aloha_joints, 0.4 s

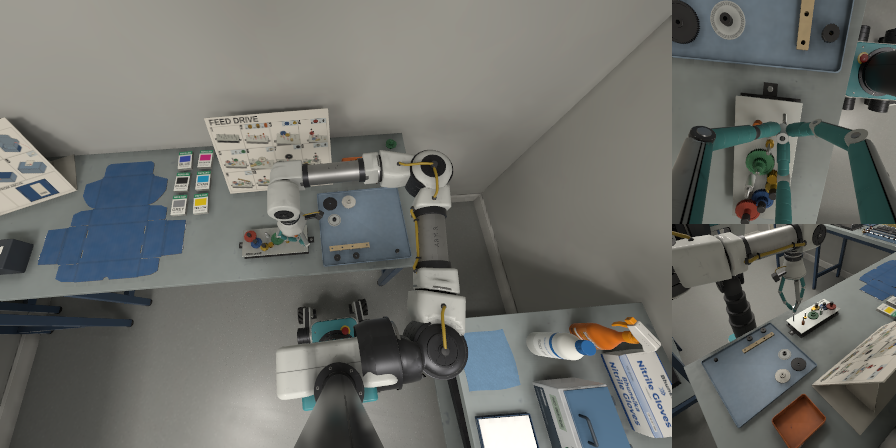R joints 100 15 -93 104 -86 88 114, 406 81 906, 0 0 -100, -90 43 0, 9, tips 0 -11 199, 7 5 199, -12 6 199. Torso joints 291. Base. Camera 107 -10 1790, 36 -4 -93, -12 -99 0
[1.746, 0.270, -1.620, 1.808, -1.495, 1.529, 1.983, 0.05, 0.000, -0.011, 0.199, 0.007, 0.005, 0.199, -0.012, 0.006, 0.199, 0.291, 0.000, 0.000, 0.000]

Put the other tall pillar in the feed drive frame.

[1.738, 0.273, -1.626, 1.818, -1.506, 1.522, 1.989, 0.00, 0.000, -0.004, 0.196, -0.002, 0.001, 0.195, -0.002, 0.000, 0.195, 0.291, 0.000, 0.000, 0.000]
